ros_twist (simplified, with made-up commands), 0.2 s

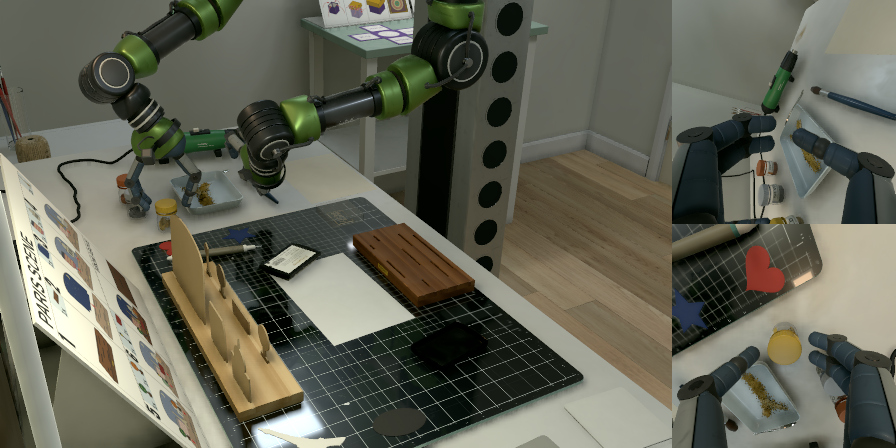R 554 45 59, 0 1 -100, 92 -38 0, 53, tips 0 -36 145, 12 35 146, -12 35 146. L 396 15 96, -2 -96 -28, -30 27 -91, 16, tips 0 17 129, 12 -16 131, -12 -16 131. Base. Camera 817 1213 634, -40 -78 -47, -89 46 0

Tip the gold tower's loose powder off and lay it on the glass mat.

right_twist: {linear: {x: -0.007, y: -0.016, z: 0.139}, angular: {x: 0.02, y: -0.06, z: -0.08}}
right_gripper: {position: 0.059}
right_thumb: {thumb_x: 0.000, thumb_y: -0.015, thumb_z: 0.005}
right_index: {index_x: 0.000, index_y: 0.013, index_z: 0.005}
right_middle: {middle_x: 0.000, middle_y: 0.009, middle_z: 0.005}
left_twist: {linear: {x: 0.028, y: -0.024, z: -0.016}, angular: {x: 0.40, y: -0.66, z: -0.77}}
left_gripper: {position: 0.016}
left_thumb: {thumb_x: 0.000, thumb_y: 0.000, thumb_z: 0.000}
left_index: {index_x: 0.000, index_y: 0.000, index_z: 0.000}
left_middle: {middle_x: 0.000, middle_y: 0.000, middle_z: 0.000}
cmd_vel: {linear: {x: 0.000, y: 0.000}, angular: {z: 0.00}}
